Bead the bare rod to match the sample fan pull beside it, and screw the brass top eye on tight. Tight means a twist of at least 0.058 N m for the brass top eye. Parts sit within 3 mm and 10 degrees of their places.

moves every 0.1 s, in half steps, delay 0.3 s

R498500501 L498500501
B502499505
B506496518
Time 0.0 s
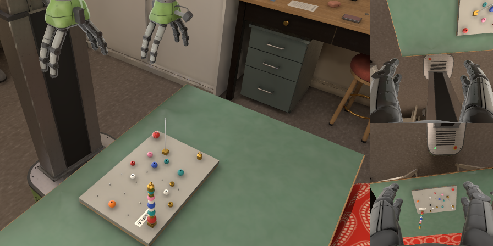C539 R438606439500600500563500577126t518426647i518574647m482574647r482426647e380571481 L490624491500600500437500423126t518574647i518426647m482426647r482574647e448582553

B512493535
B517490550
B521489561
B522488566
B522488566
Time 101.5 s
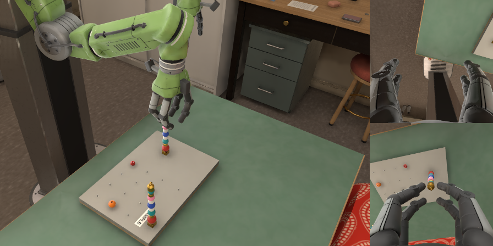C539 R497641429500600500550500586022t518481647i518519647m482518646r482481646e427598453 L506625507500600500466500406126t518574647i518426647m482426647r482574647e446583550

R494498518502386499500
R489500516500386500500
R486500516499386498500
R486498511499386498500
R484498508500386500500
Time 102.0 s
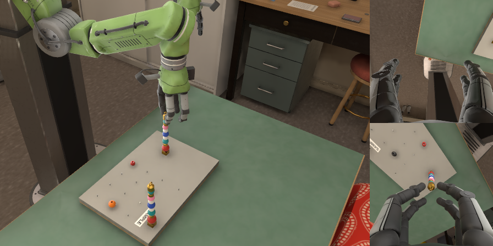C539 R497641434500600500449500586022t518481647i518519647m482518646r482481646e425596455 L506625507500600500466500406126t518574647i518426647m482426647r482574647e446583550

R482500504500386500500
R481500500500386500500
R482500497500386500500
R482498494500386500500
R483498492500384500500
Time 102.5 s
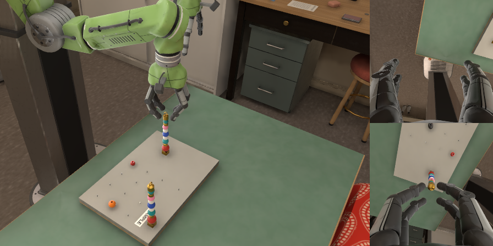C539 R493642436500600500400500497022t518481647i518519647m482518646r482481646e420594456 L506625507500600500466500406126t518574647i518426647m482426647r482574647e446583550

R486498490500388500500t500502500i500498499m500499500r500502500
R490500487500402500500t500503499i500494498m500495499r500505499
R494500490500422500500t500502500i500497500m500498500r500502500
R497498495500456500500t500504500i500496500m500496500r500504500
R497498499500484500500i500497501m500497501r500504501
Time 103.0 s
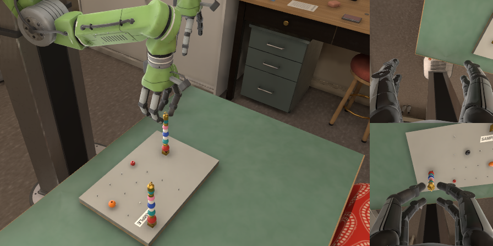C539 R490641433500600500452500412020t518482646i518518647m482518646r482482646e417591457 L506625507500600500466500406126t518574647i518426647m482426647r482574647e447583550

Rt500504500i500495500m500496500
Rt500499500i500499500m500495500r500505500
Rt500502499i500496498m500497498r500503498
Rt500506497i500491496m500493497r500507496
Rt500509496i500488495m500491495r500509495
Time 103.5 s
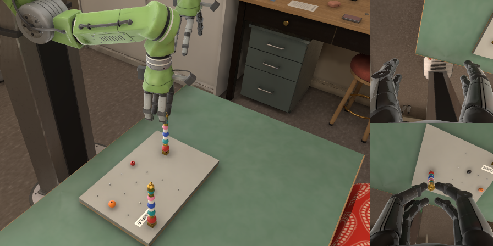C539 R489641432500600500479500402012t518486647i518514647m482513647r482488647e417590457 L506625507500600500466500406126t518574647i518426647m482426647r482574647e447583550

R498500501500508500500t500509497m500493497
R501498506500550500500r500505498
R504498514500594500500
R508498516500616500500
R511498514500620500500
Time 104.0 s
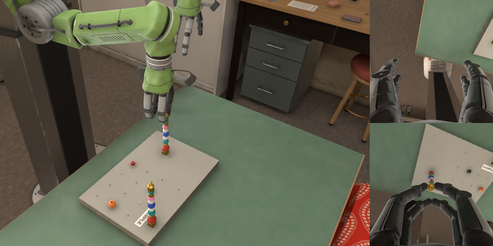C539 R489642432500600500472500404010t518487646i518513646m482507644r482494644e417590457 L506625507500600500466500406126t518574647i518426647m482426647r482574647e446583550

R515498509500620500500
R516498507500620500500
R515498502500618500500
R515498498500620500500
R515498493498620501500
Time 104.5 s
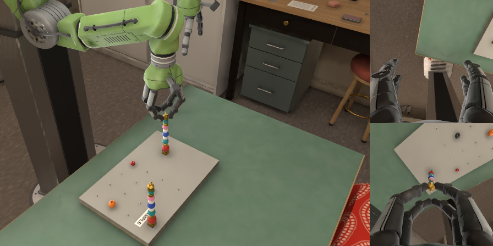C539 R493641436500600501402500478010t518487646i518513646m482507644r482494644e420594456 L506625507500600500466500406126t518574647i518426647m482426647r482574647e446583550

R514498492498620501500
R511498488500618500500
R508498486500620500500
R502498485500620500500
R498498482500618500500
